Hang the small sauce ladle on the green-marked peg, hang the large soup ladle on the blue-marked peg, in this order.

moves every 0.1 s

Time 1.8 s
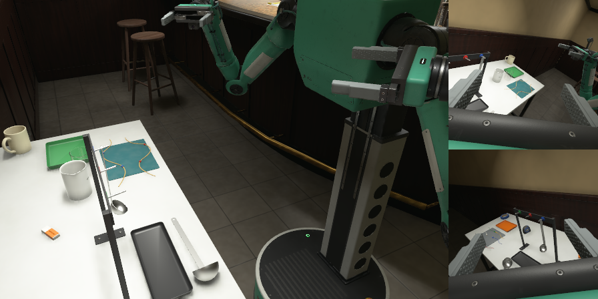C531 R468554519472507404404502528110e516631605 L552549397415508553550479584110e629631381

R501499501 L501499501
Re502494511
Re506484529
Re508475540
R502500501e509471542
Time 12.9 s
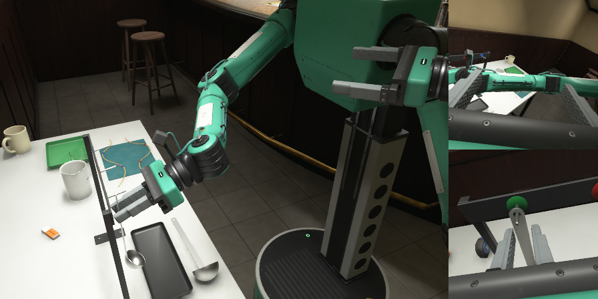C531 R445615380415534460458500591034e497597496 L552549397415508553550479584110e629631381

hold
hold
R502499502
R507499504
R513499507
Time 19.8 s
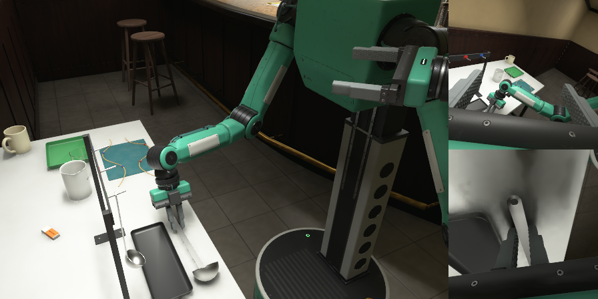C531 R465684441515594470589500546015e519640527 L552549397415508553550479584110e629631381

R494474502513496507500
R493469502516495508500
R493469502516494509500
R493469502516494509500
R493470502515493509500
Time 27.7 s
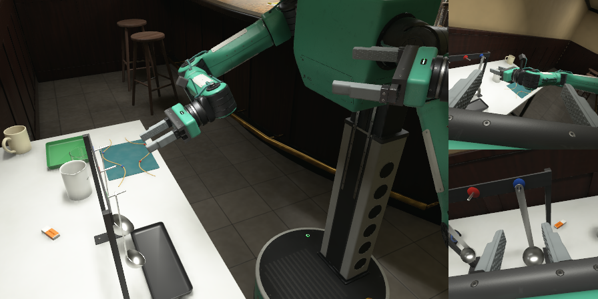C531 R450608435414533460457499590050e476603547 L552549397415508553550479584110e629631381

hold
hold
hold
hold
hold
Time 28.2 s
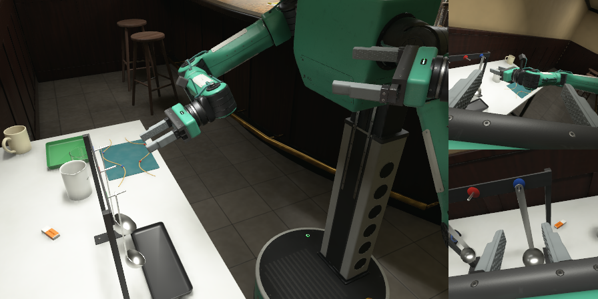C531 R450608435414533460457499590050e476603547 L552549397415508553550479584110e629631381

hold
hold
hold
hold
hold
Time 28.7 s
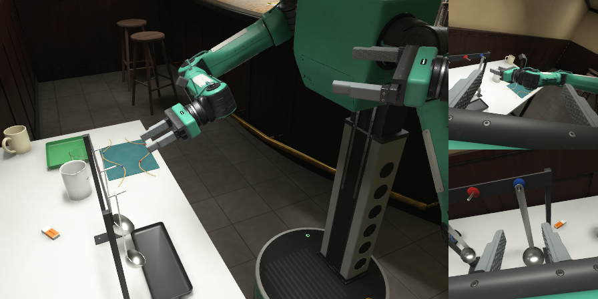C531 R450608435414533460457499590050e476603547 L552549397415508553550479584110e629631381

hold
hold
hold
hold
hold
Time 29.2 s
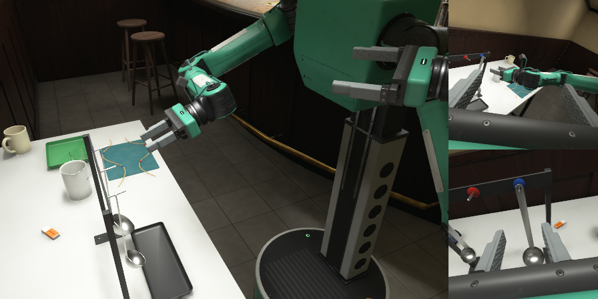C531 R450608435414533460457499590050e476603547 L552549397415508553550479584110e629631381

done
